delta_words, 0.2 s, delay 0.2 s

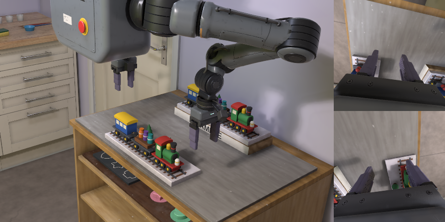R 145 706 1273, 0 100 0, -78 0 -62, 78. L -150 705 1719, 0 100 0, 78 0 63, 52. Base. Camera 871, 2 43 90, 100 -4 0

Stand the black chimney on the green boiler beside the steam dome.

R right 73 near 19 tipaway 0 open 16 L right 0 tipaway 0 B500500500
